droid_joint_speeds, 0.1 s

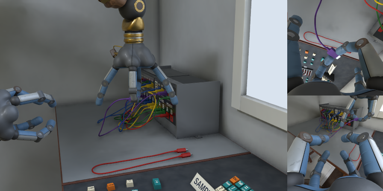R joints 86 75 -147 145 -72 -18 -116, 409 -50 980, 54 82 -18, 52 -49 -70, 54, tips 0 -37 179, 37 0 179, 0 37 179, -38 0 179. L joints -61 107 113 104 -102 -64 -128, 656 78 975, 1 0 -100, 4 100 0, 14, tips 0 16 161, 117 0 177, 0 -18 161, -118 0 176. Torso joints 336. Base. Camera 728 -830 1209, -5 97 -23, 100 5 -3

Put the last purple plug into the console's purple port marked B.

[-0.01, 0.01, 0.01, 0.01, 0.02, -0.01, -0.01, 0.72, 0.000, 0.000, 0.000, 0.000, 0.000, 0.000, 0.000, 0.000, 0.000, 0.000, 0.000, 0.000, -0.59, -0.01, -0.26, 0.60, 0.23, -0.11, 0.00, 1.00, 0.000, 0.000, 0.000, -0.012, 0.000, 0.008, 0.000, 0.000, 0.000, 0.016, 0.000, 0.006, -0.007, 0.000, 0.000, 0.00]
